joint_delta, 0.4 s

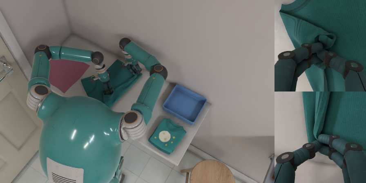R joints 104 33 -80 71 85 -101 -10, 542 -101 824, -11 -32 -94, 31 89 -34, 0, tips 0 -5 143, 12 5 144, -12 4 144. L joints 90 51 -70 113 99 -73 -57, 361 18 828, -30 -31 -90, 65 63 -43, 0, tips 0 3 142, 12 -4 144, -12 -5 144. Torso joints 414. Base. Camera -416 -403 2280, 49 15 -86, 30 -95 1

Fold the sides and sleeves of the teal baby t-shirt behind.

R504495502493501497498531t500479502i500520502m500521502 L502506504498507495493531t500523503i500479503m500480502
